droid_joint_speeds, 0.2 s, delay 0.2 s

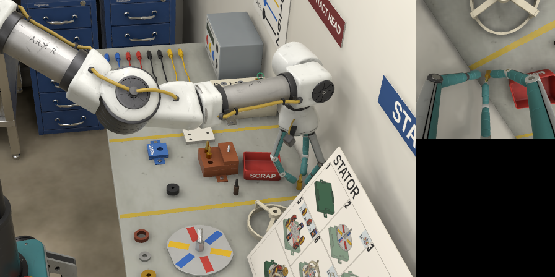R joints 55 29 -42 49 -133 80 72, 716 -287 38, 16 -1 -99, -42 90 -7, 21, tips 0 -17 199, 15 8 200, -15 8 200. Torso joints 449. Base. Camera 165 -1340 1018, 24 76 -60, 96 -27 4

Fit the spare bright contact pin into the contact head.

[0.00, 0.00, 0.00, 0.00, 0.00, 0.00, 0.00, 0.95, 0.000, 0.019, -0.002, -0.011, -0.008, 0.000, 0.011, -0.008, 0.000, 0.000, 0.000, 0.000, 0.00]
